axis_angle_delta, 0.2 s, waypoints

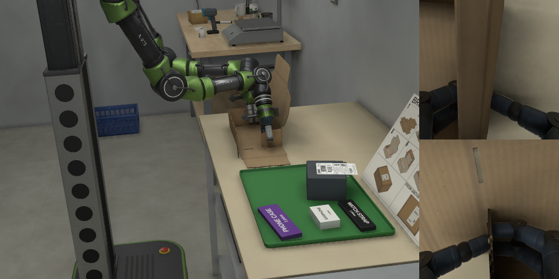R 573 -129 837, 11 0 -99, 6 100 1, 0, tips 0 -5 124, 12 9 129, -12 9 129. L 556 109 830, 7 -14 -99, 1 99 -14, 3, tips 0 8 127, 12 -12 129, -12 -12 128. Base. Camera 210 -1882 1589, 8 92 -38, 99 -11 -5

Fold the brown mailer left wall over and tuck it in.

right position: -0.2 -0.1 -1.7; rotation: -0.65 0.67 0.35 0.9; thumb: 0.0 1.1 -0.5; index: 0.0 -1.2 -0.5; middle: 0.0 -1.1 -0.5
left position: 0.1 0.0 0.0; gripper: 0.0; thumb: 0.0 -1.4 -1.0; index: 0.0 1.1 -0.6; middle: 0.0 1.3 -0.8
base: 0.0 0.0 0.0
